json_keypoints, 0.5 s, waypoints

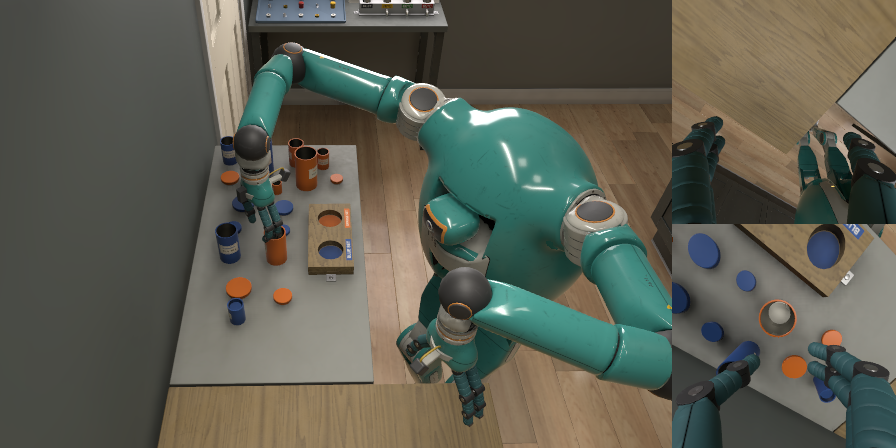R 437 -305 144, 0 1 -100, -6 100 1, 52, tips 0 -35 145, 12 34 147, -12 34 147. L 420 255 228, 0 0 -100, 0 -100 0, 126, tips 0 75 145, 12 -74 147, -12 -74 147. Base. Camera 877 561 1119, -42 -56 -71, -81 59 1
{"right": {"points": [436.6, -306.5, 263.8, 438.9, -341.3, 143.5, 434.5, -269.6, 144.2], "thumb": [0.0, -35.0, 145.5], "index": [11.5, 34.1, 146.7], "middle": [-11.5, 33.8, 146.8]}, "left": {"points": [419.7, 254.7, 348.1, 419.7, 181.6, 228.1, 419.6, 327.7, 228.1], "thumb": [0.0, 75.1, 145.4], "index": [11.5, -74.1, 146.5], "middle": [-11.5, -74.1, 146.5]}, "base": [0.0, 0.0, 0.000]}

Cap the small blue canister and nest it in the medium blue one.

{"right": {"points": [346.5, -369.5, 240.2, 348.9, -405.5, 120.1, 342.3, -333.5, 120.2], "thumb": [0.0, -35.2, 145.4], "index": [11.5, 34.3, 146.6]}, "left": {"points": [419.7, 254.5, 348.1, 419.7, 181.6, 228.1, 419.6, 327.7, 228.2]}, "base": [0.0, -0.1, 0.000]}
